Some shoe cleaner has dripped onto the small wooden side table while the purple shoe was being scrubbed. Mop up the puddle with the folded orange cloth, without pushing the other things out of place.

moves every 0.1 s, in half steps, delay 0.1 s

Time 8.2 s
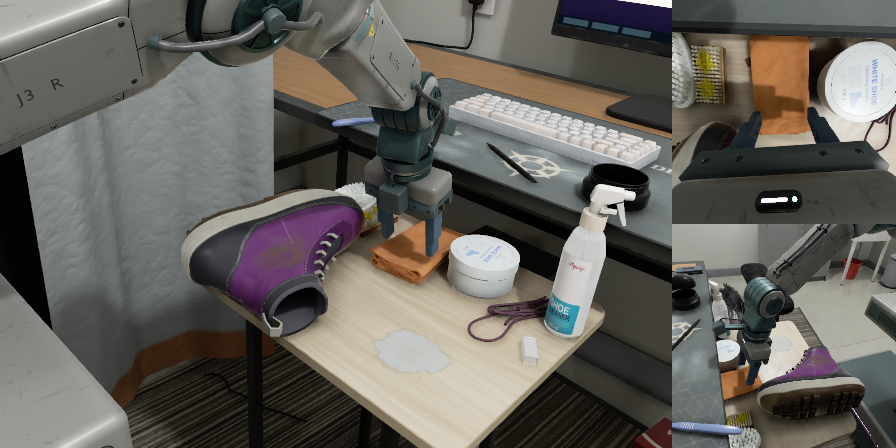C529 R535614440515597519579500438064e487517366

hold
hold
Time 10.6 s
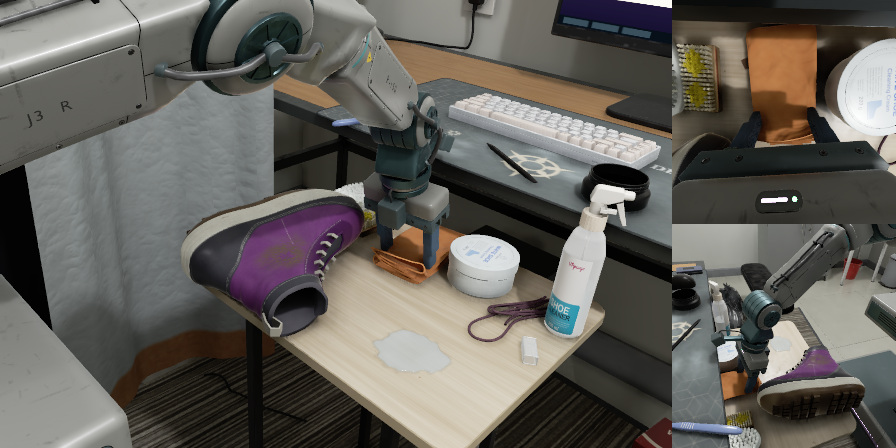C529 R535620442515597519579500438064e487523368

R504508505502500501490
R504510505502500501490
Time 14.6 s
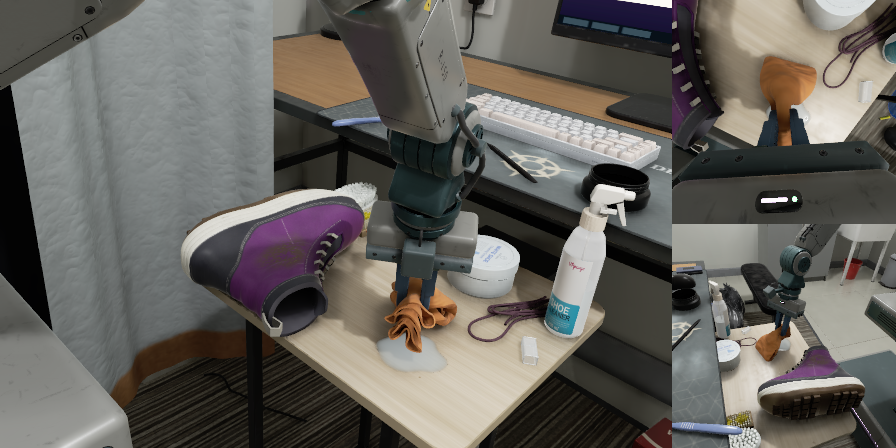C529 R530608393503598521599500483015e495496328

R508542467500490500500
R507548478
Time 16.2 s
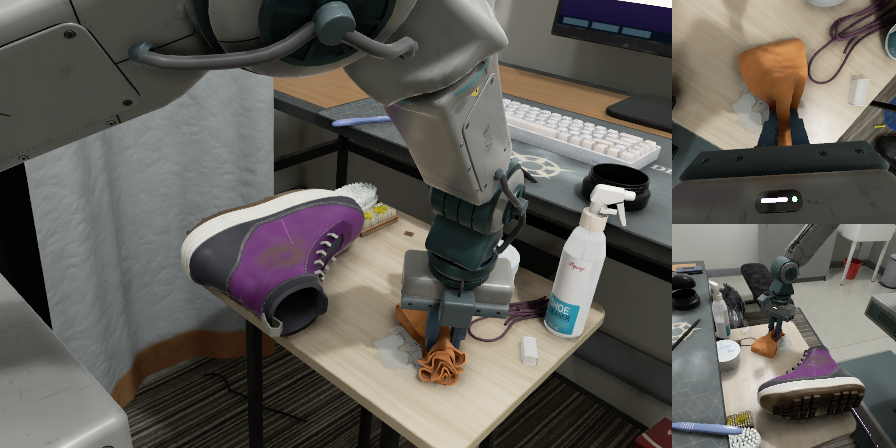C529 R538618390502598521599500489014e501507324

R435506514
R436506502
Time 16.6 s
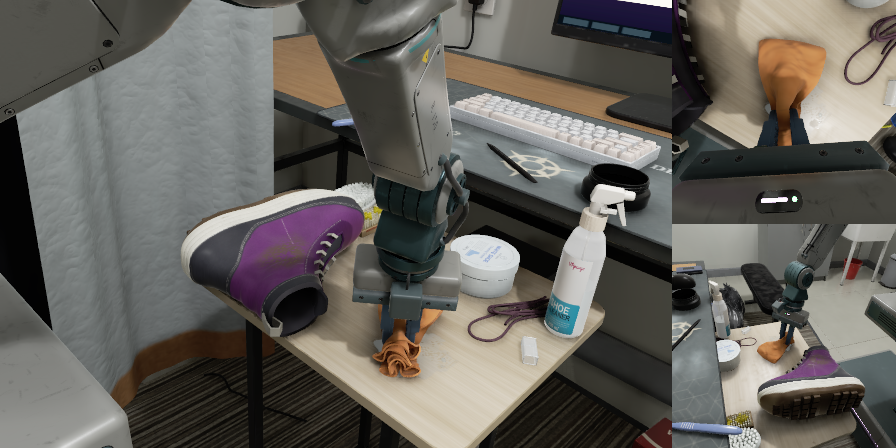C529 R525618391503598521599499489015e497500328

R476508474
R502508468
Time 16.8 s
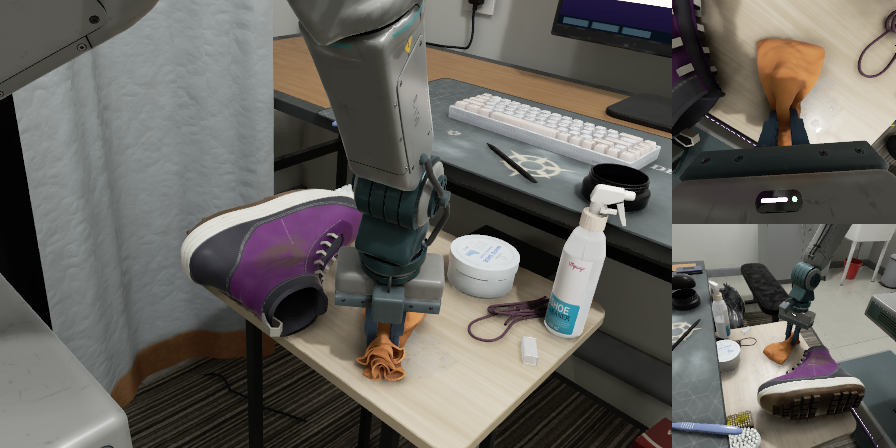C529 R521618389503598521599499489015e495497329

R524506468
R548508472
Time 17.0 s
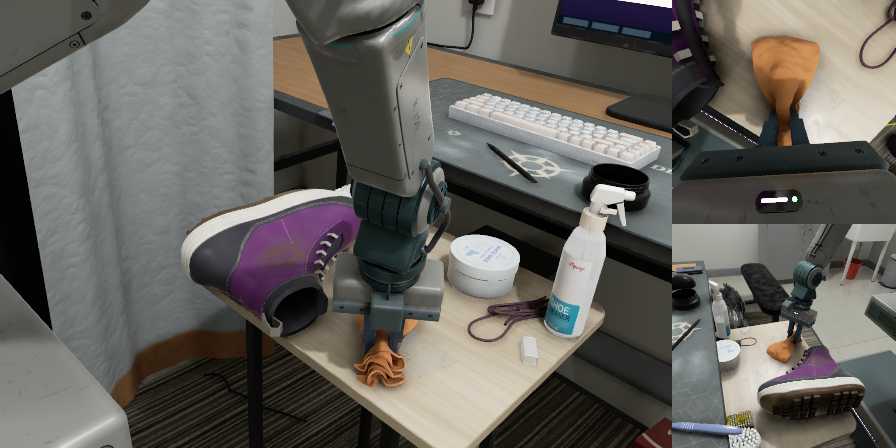C529 R522618386502598521599500490014e495496326

R562508479
R572506491
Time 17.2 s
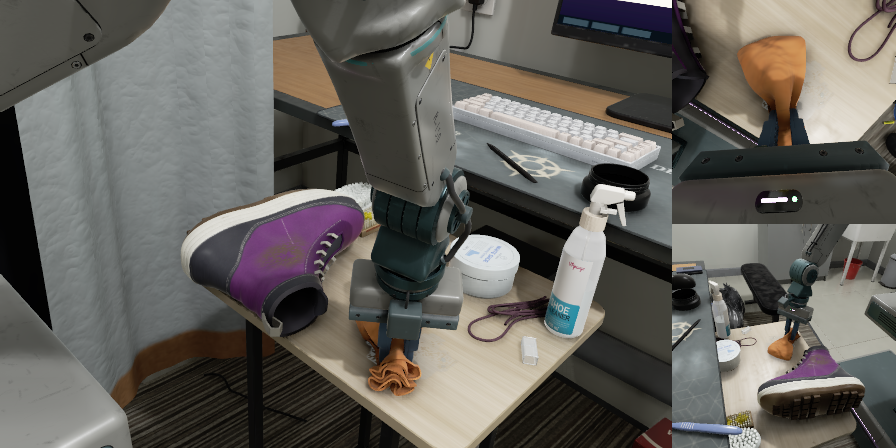C529 R527618383502598521599501490015e497498323

R572506501
R561508513
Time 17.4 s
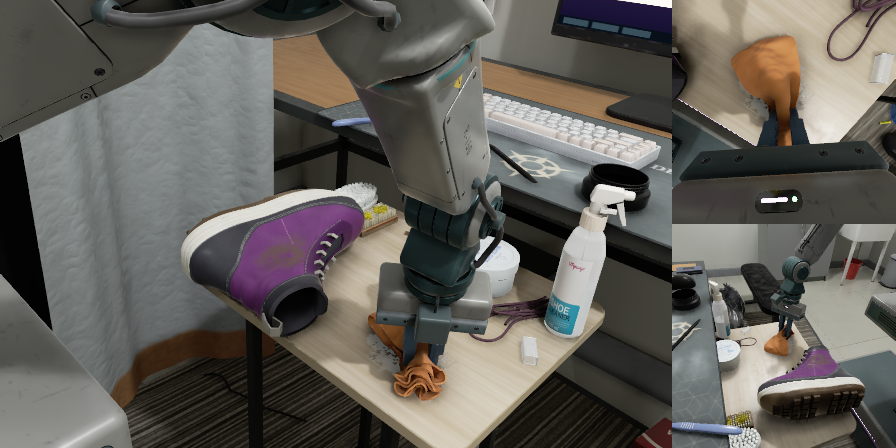C529 R534618383501598521599501490015e499502320

R549506521
R529506529
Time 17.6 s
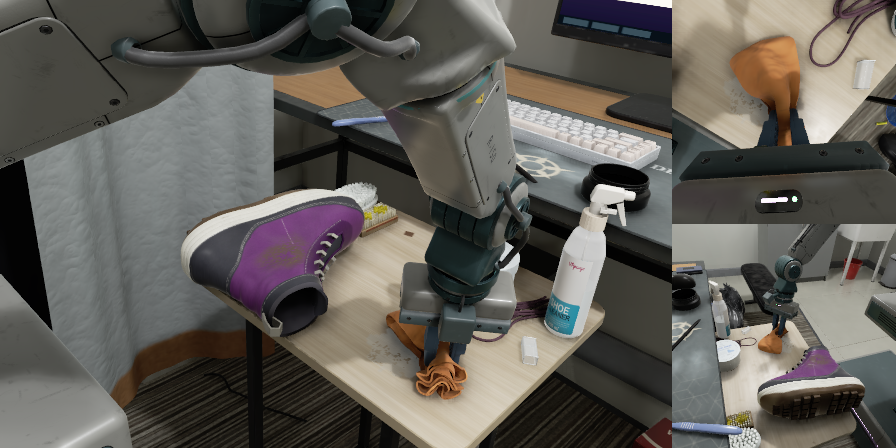C529 R539619384501598521599501490015e501506320

R506508533
R479506534
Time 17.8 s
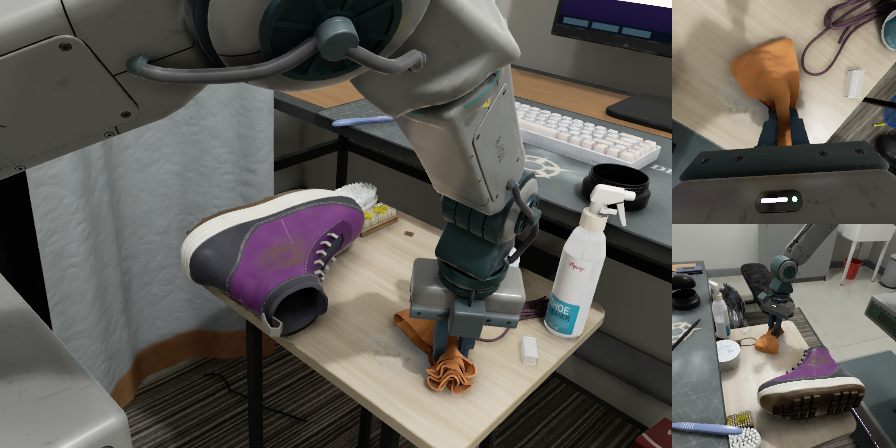C529 R541619386502598520599501489014e502508322

R459506532
R443506524
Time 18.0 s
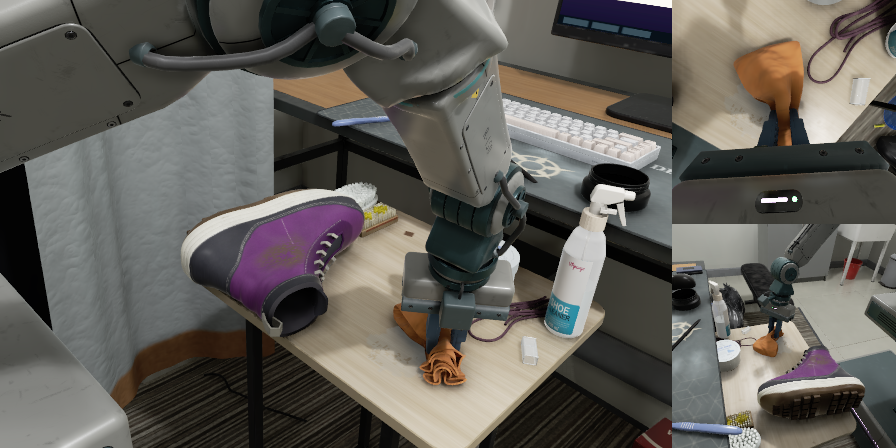C529 R538619389502598521599500489014e501507324

R435506514
R433506503
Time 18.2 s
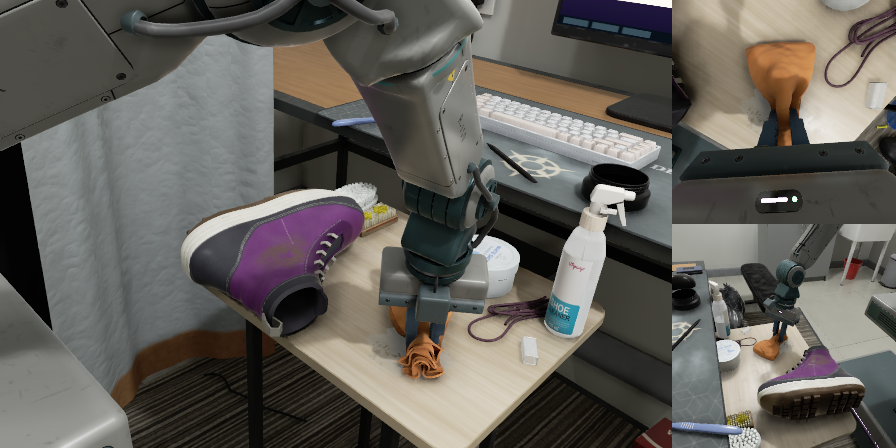C529 R532619391503598521599499489015e499504327

R442506492
R460506480
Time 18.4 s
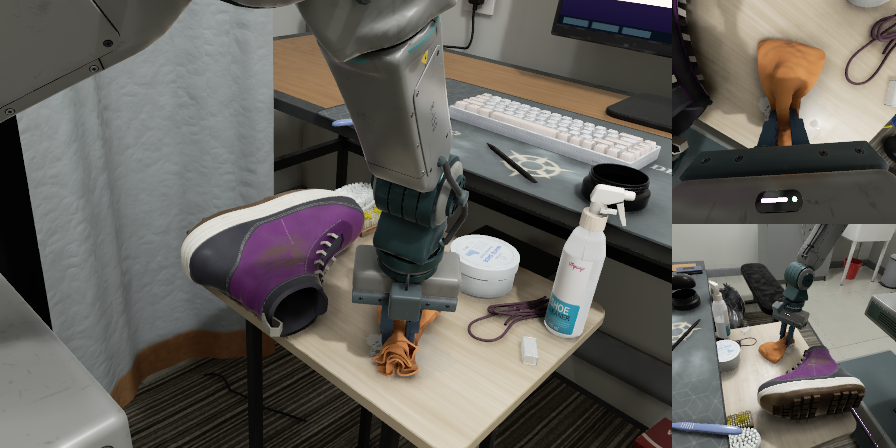C529 R525619391503598521599499489015e497500329

R478508475
R503508471
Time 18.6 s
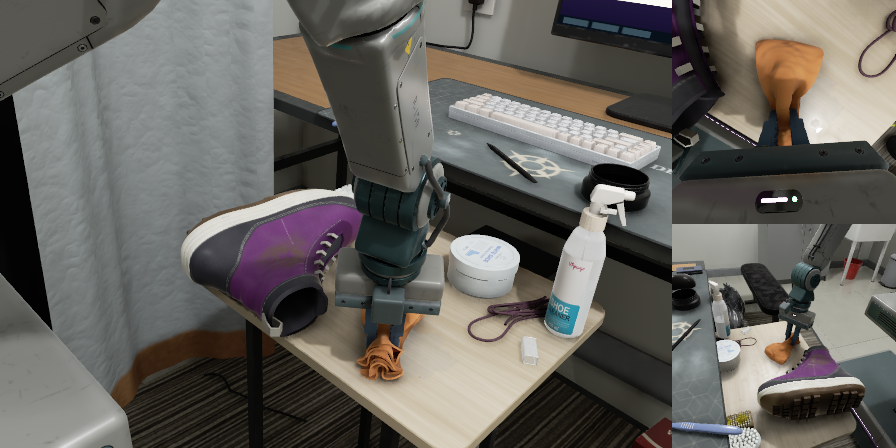C529 R521619389503598521599500490014e495497329

R524508468
R546506471
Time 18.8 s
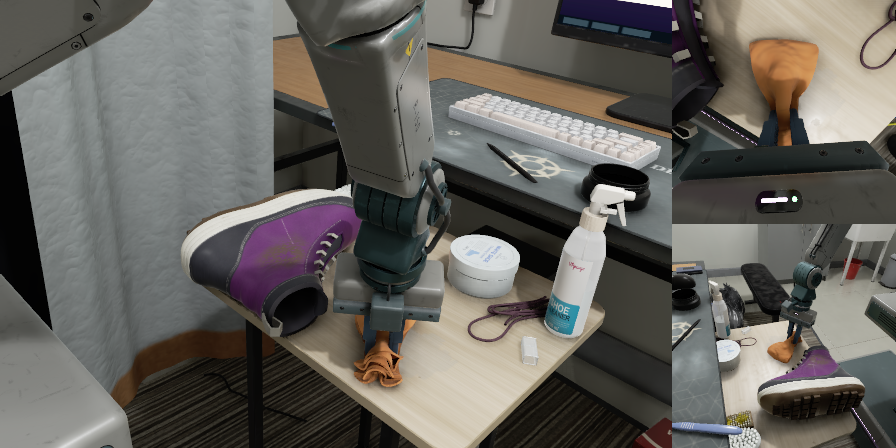C529 R522619386502598521599500490014e495497327

R562506479
R569508491
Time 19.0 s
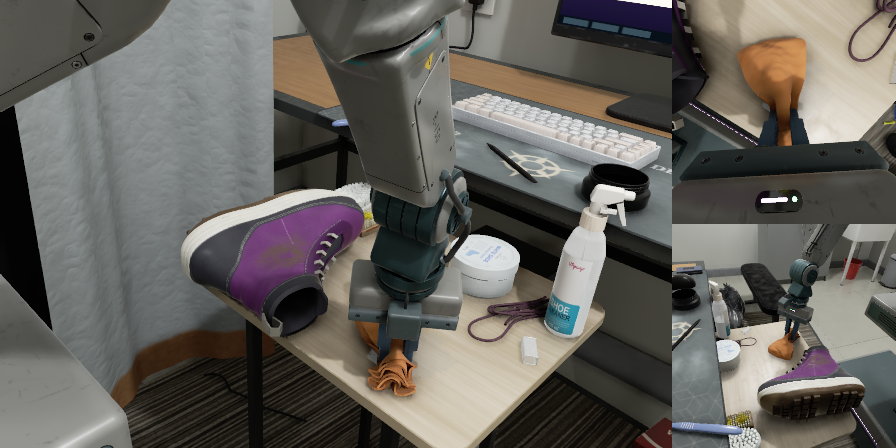C529 R527619383502598521599501490014e497498323

R565508503
R553506514
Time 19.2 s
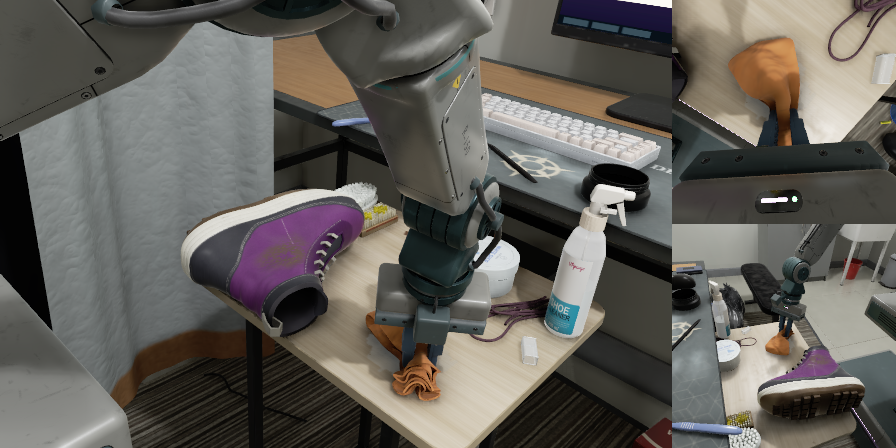C529 R533619383501598521599501490014e499502321

R536506522
R514508526
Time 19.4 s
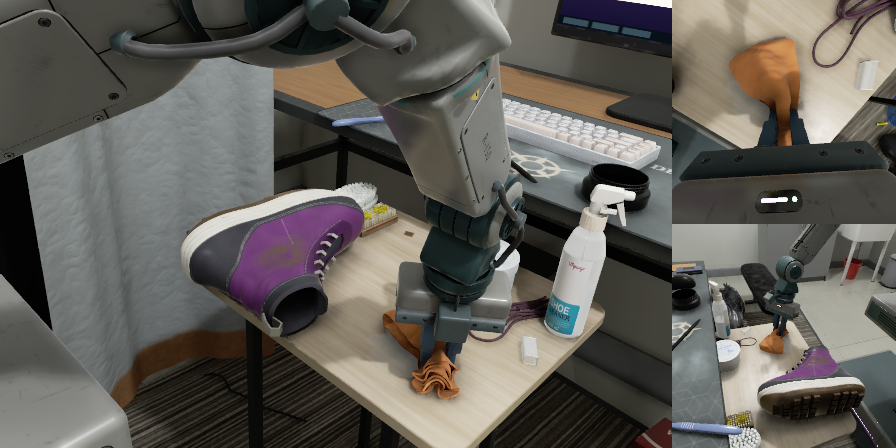C529 R538619384501598521599501490014e501505321

R496506527
R479506524
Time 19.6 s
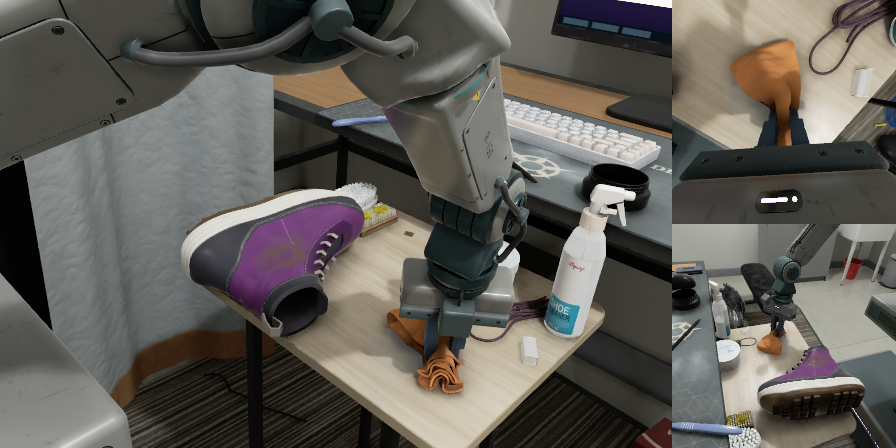C529 R538619386502598520599500489014e501506322

R468508519
R463506511
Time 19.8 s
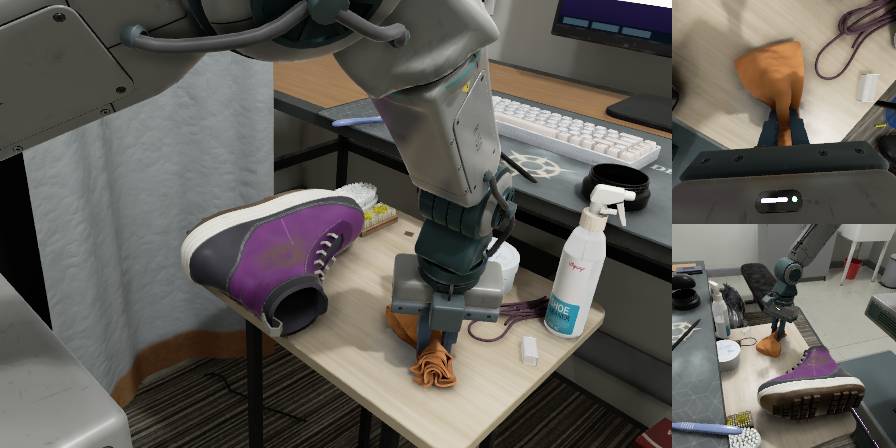C529 R535619388503598521599500489014e500505324

R467506506
R478508504
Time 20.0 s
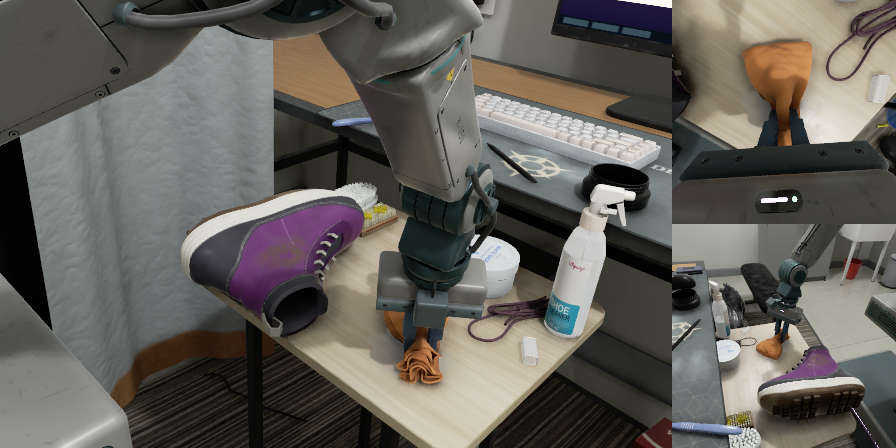C529 R532619389503598521599499489014e499503326

hold
hold
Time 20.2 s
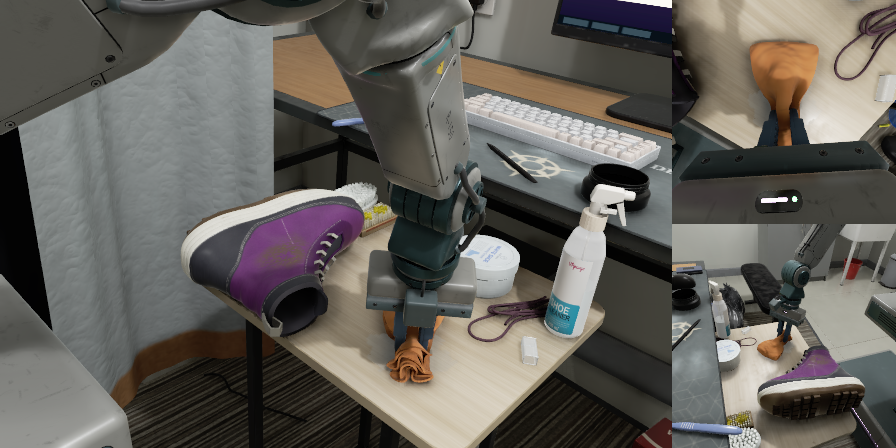C529 R530619389503598521599499489015e498502326

R499506502
R502500501
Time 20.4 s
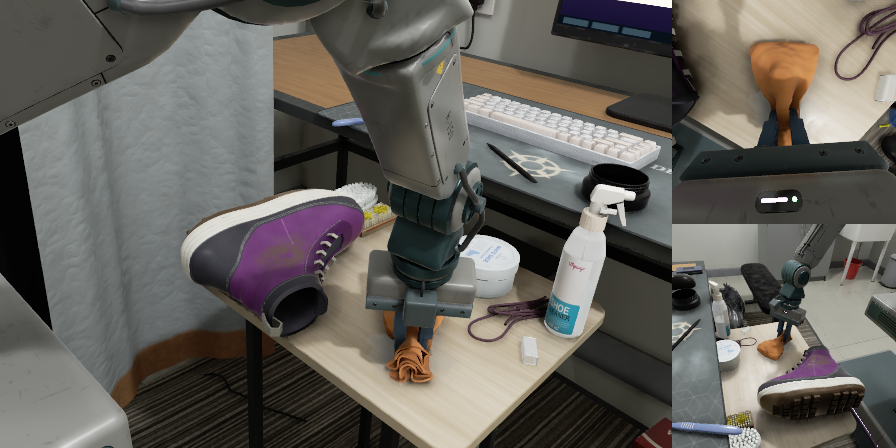C529 R530619389503598521599499489015e498502326

R501482503
R500464507499500502500
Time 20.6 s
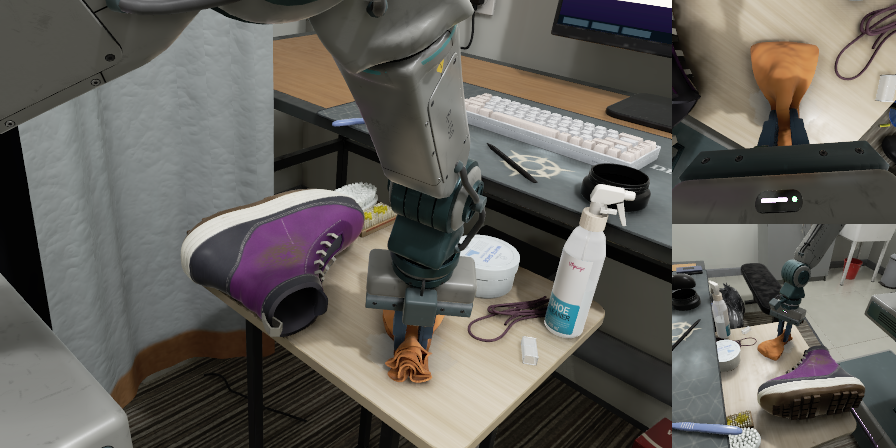C529 R530618389502598521599500489014e498502326

R497448522499504502500
R497444539499510502500
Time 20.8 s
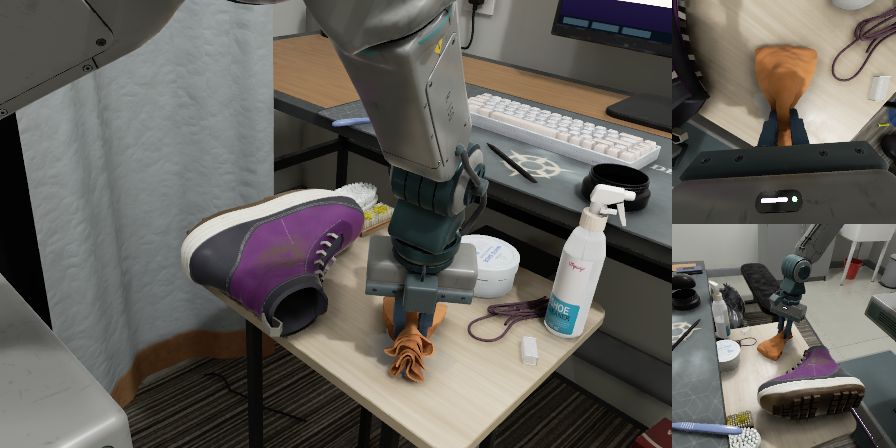C529 R529613390502598520599500489014e497499326

R496456555502522501500
R496472567503532499500
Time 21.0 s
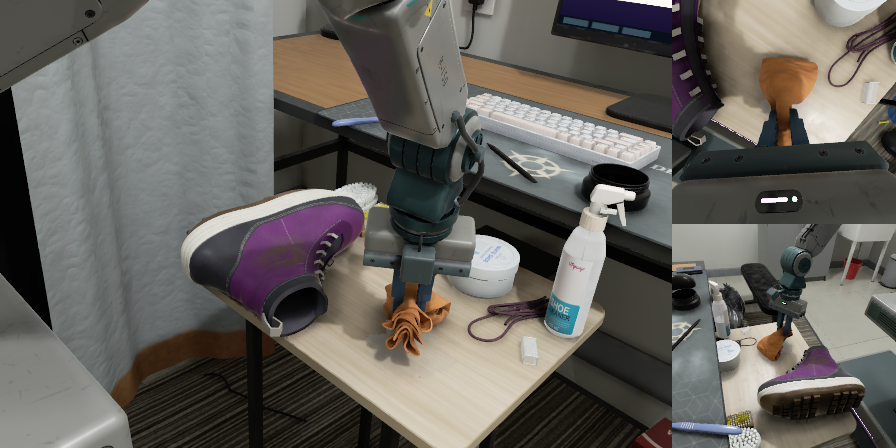C529 R529607395502598520599501484014e495496327

R494482576503538499500
R492484586503540499500
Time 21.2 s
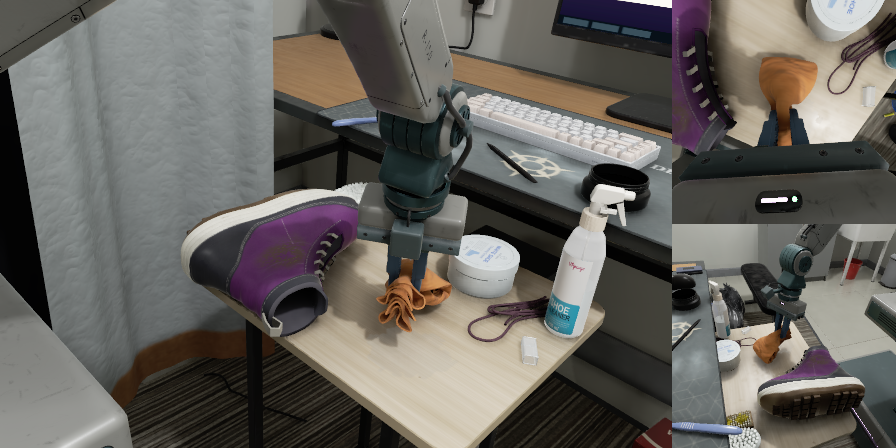C529 R528604402505598520596501472014e492494333

R493486589503540499500
R495488589501538498500
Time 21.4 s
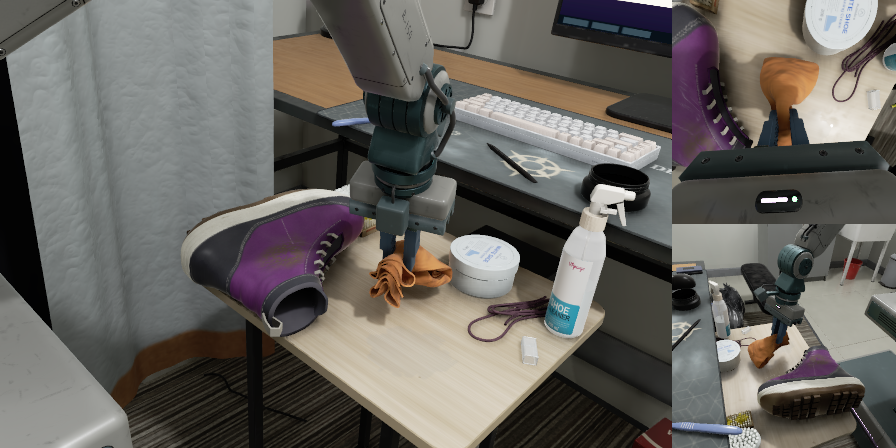C529 R527602411508598520591501458014e489494340

R503492582501534498500
R511498580501528498500
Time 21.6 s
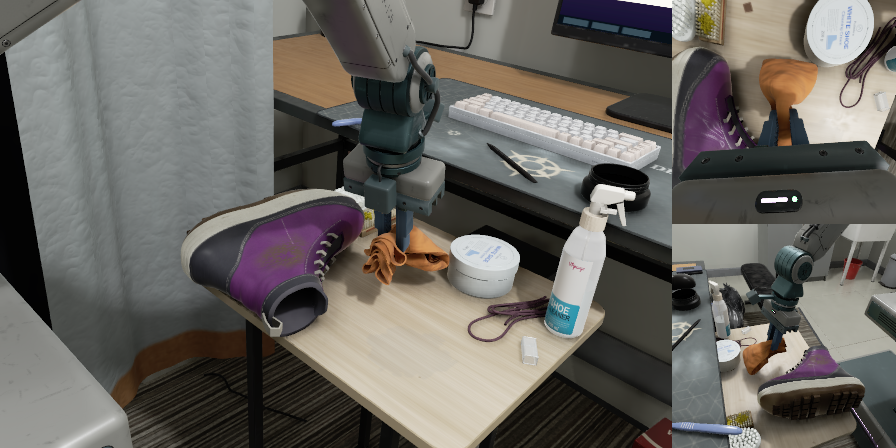C529 R526601420512597519584500446014e486494349

R525506580503516499500
R537516581
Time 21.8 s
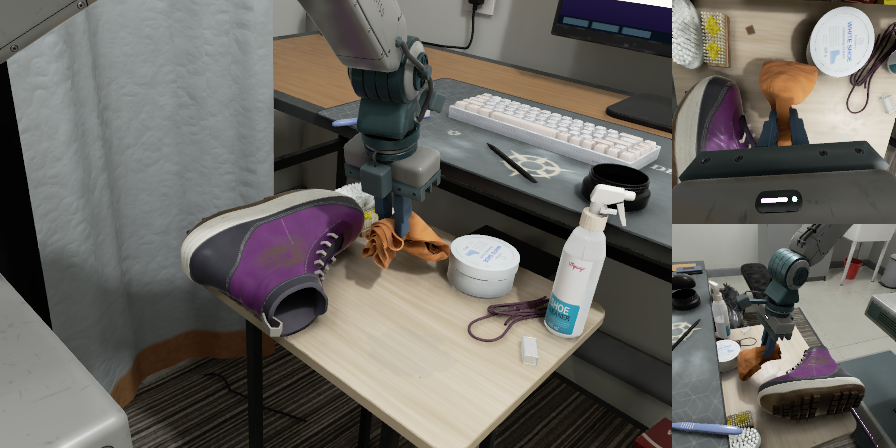C529 R527601428514597518579500439014e484497356

R540532566
R533544551
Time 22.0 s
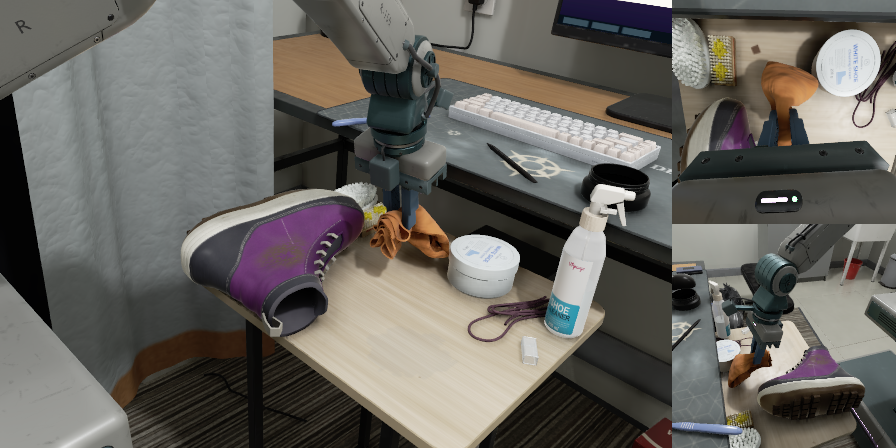C529 R531603436514597519579501438014e485504361

R522554535
R514558522
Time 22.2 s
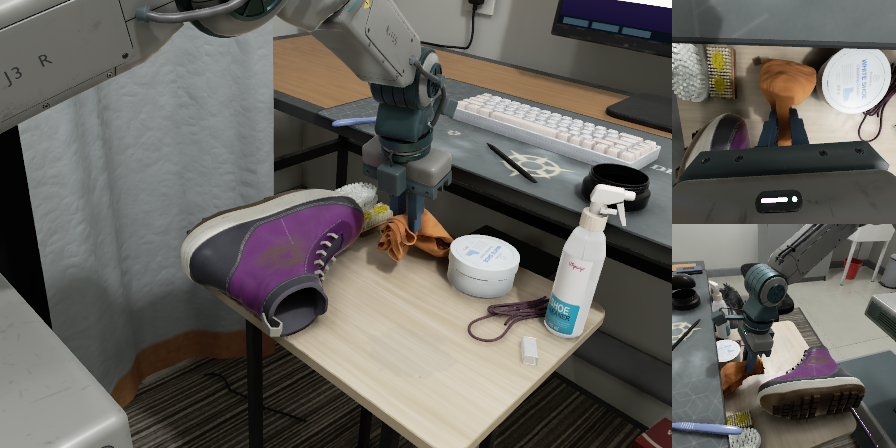C529 R534607440514597519579501438014e486512365

R509554511
R507544507
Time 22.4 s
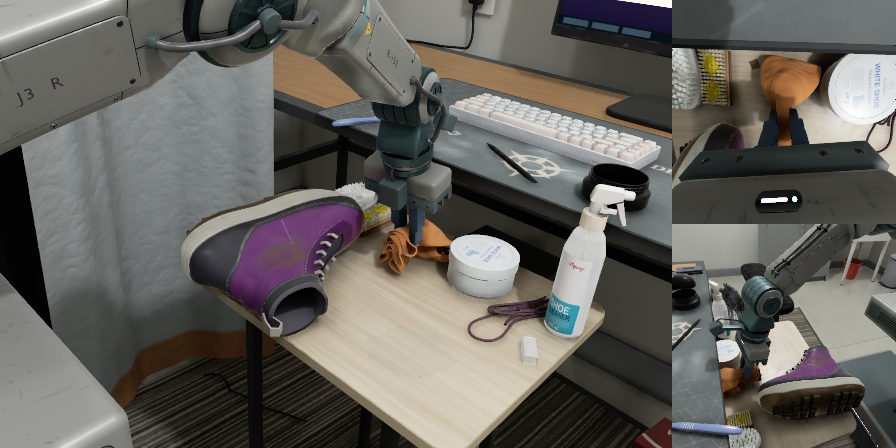C529 R535614442514597519579501438014e486518367

R504528505
hold
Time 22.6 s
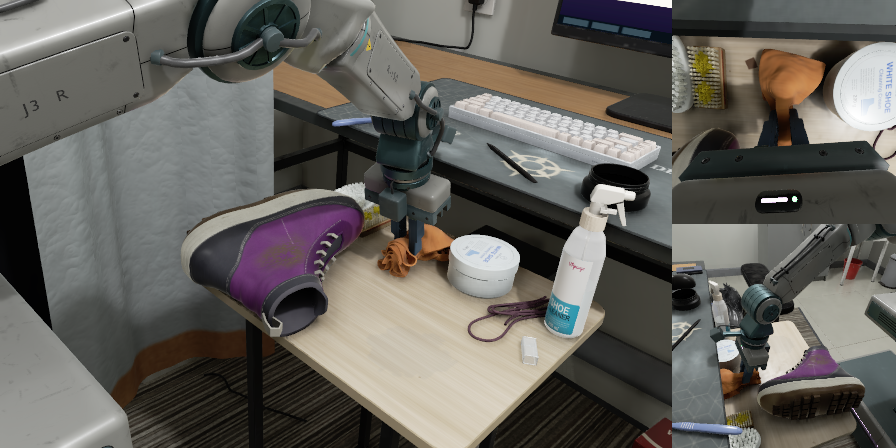C529 R535617442514597519579501438014e487521368

hold
hold
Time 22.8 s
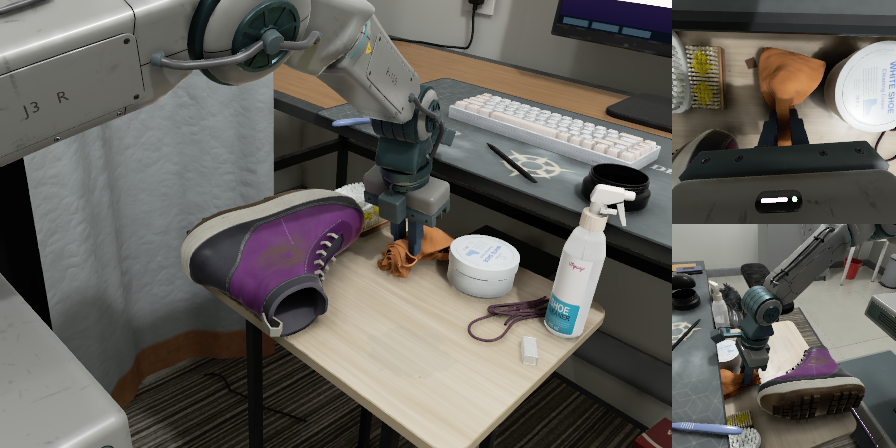C529 R535617442514597519579501438014e487521368

hold
hold
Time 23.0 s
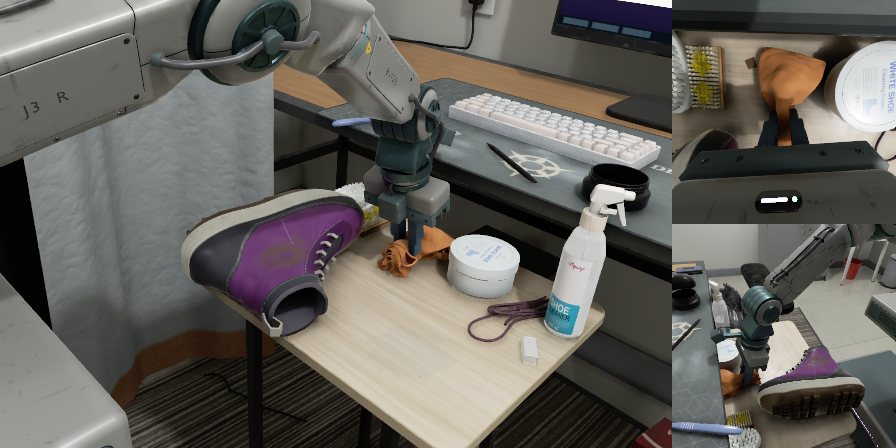C529 R535617442514597519579501438014e487521368

R504506505498502499527
R505504503498502499540
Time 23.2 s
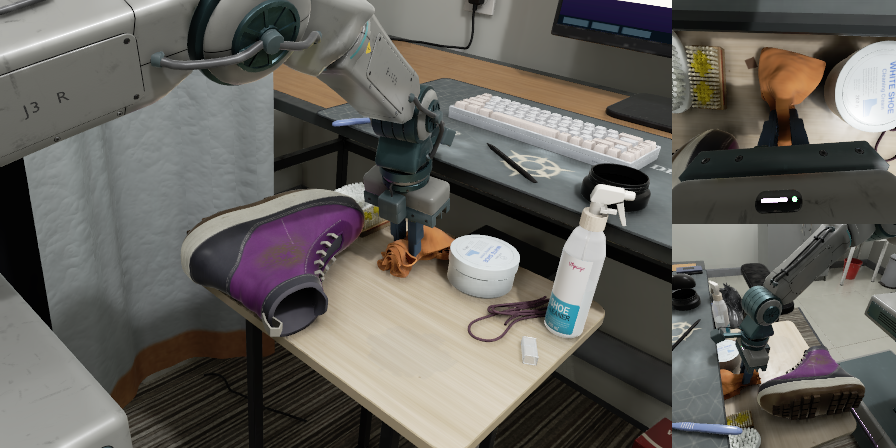C529 R535617442514597519579501438014e487521368

R503502502498500499540
R503498502500500500511
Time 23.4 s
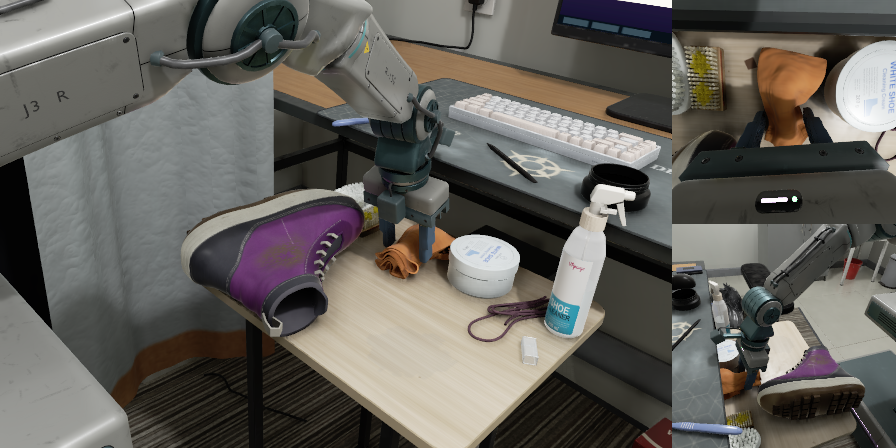C529 R535618442515597519578500438063e487521369

R502488501
R498476499
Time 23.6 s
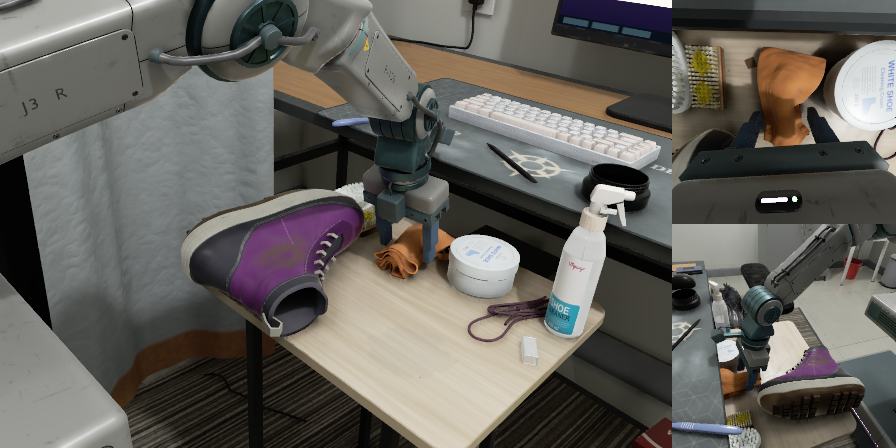C529 R535617442515597519578500438063e486521369

R496454495
R491436492
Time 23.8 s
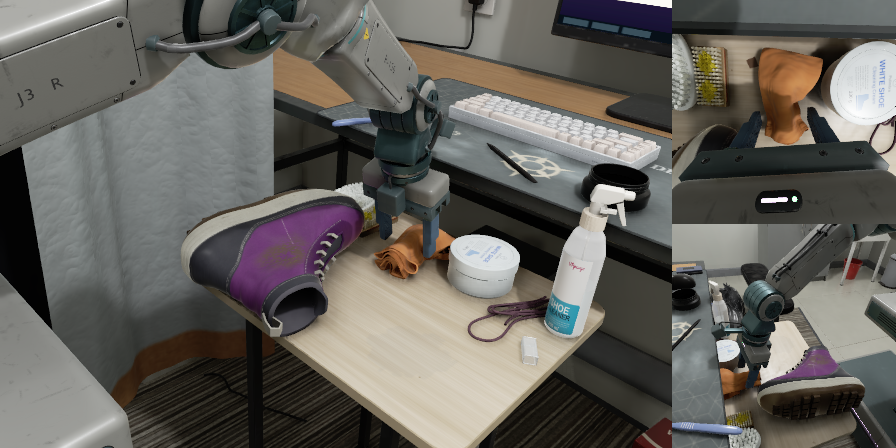C529 R534613441515597519578500438063e486518368

R491420489
R489414488497500501529
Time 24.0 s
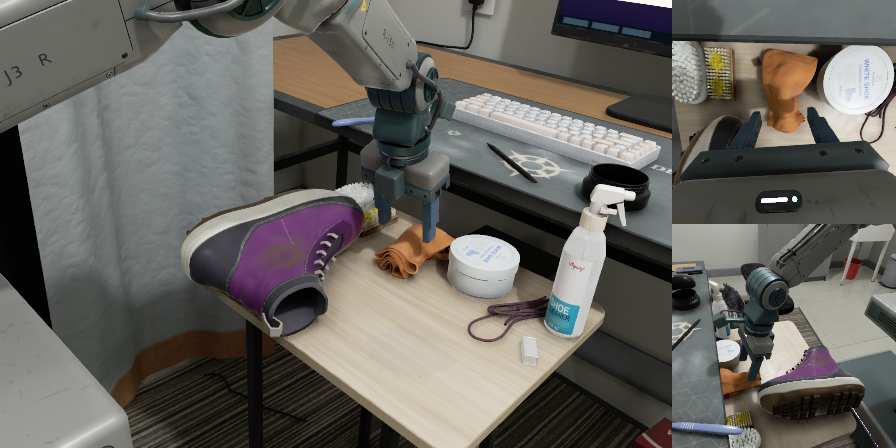C529 R533605439515597519578500438063e485512366

R490412486
R490416486500500500536
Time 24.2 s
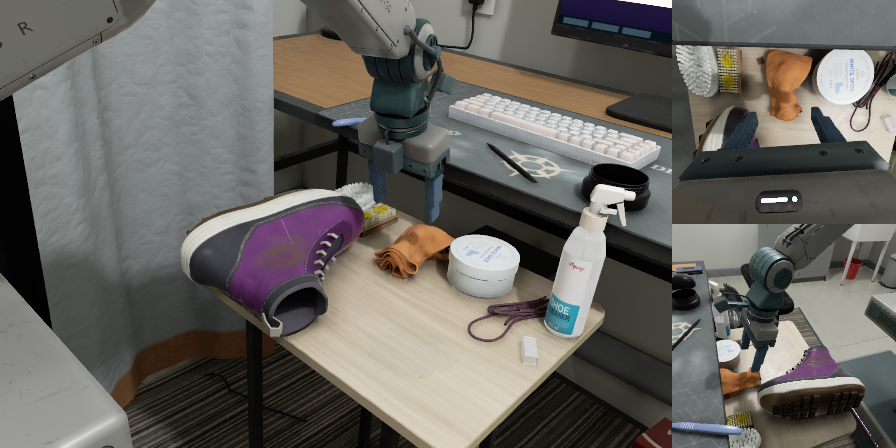C529 R532596438515597518578500438089e484505363

R492432487
R494450494
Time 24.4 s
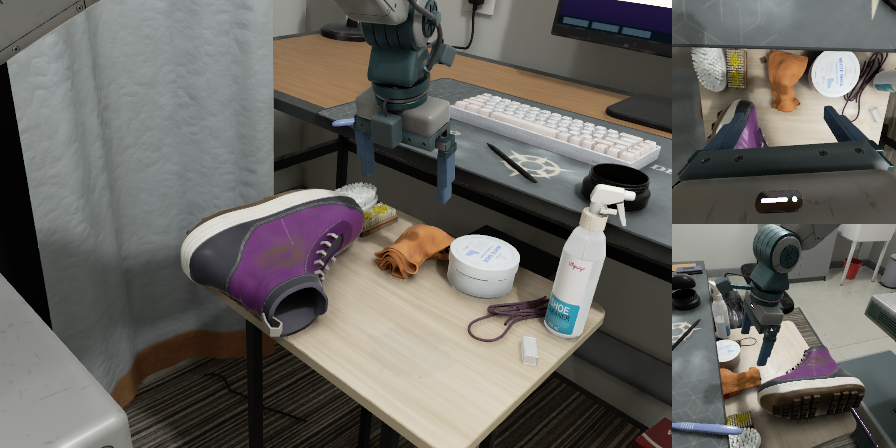C529 R530586436515597519578500438110e482498360

R498474499
hold
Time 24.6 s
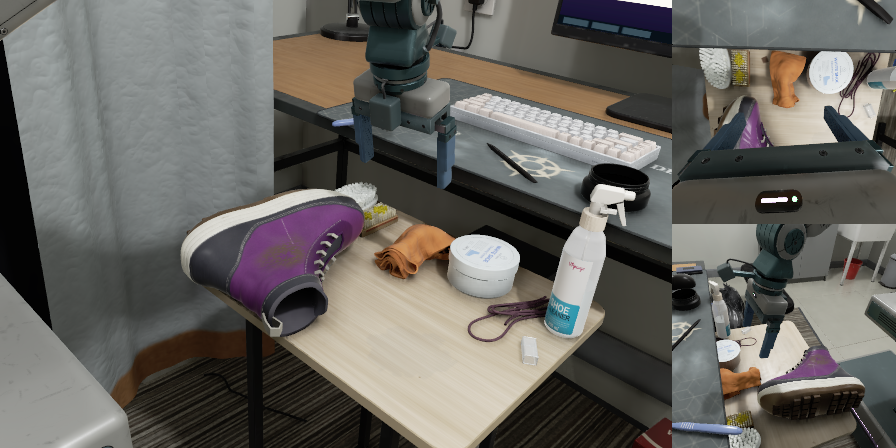C529 R529582435515597519578500438110e480494359

hold
hold
